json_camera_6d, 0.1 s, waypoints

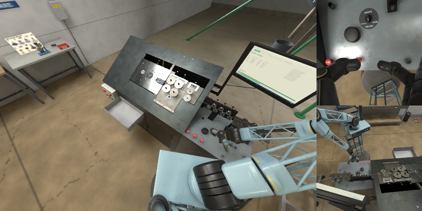R 527 288 946, 6 34 94, 69 67 -29, 35, tips 0 -30 158, 30 122 160, 0 28 160, -30 122 160. Base. Camera 1939, 0 -61 -80
{"arm": {"position": [0.527, 0.288, 0.946], "rotation": [0.725, -0.660, 0.198, 0.686, 0.668, -0.289], "gripper": 0.035, "thumb": [0.000, -0.030, 0.158], "index": [0.030, 0.122, 0.160], "middle": [0.000, 0.028, 0.160], "ring": [-0.030, 0.122, 0.160]}, "base": [0.000, 0.000, 0.000]}

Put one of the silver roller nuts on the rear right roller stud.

{"arm": {"position": [0.541, 0.307, 0.937], "rotation": [0.668, -0.701, 0.251, 0.742, 0.600, -0.298], "gripper": 0.035, "thumb": [0.000, -0.030, 0.158], "index": [0.030, 0.126, 0.156], "middle": [0.000, 0.028, 0.160], "ring": [-0.030, 0.125, 0.156]}, "base": [0.000, 0.000, 0.000]}
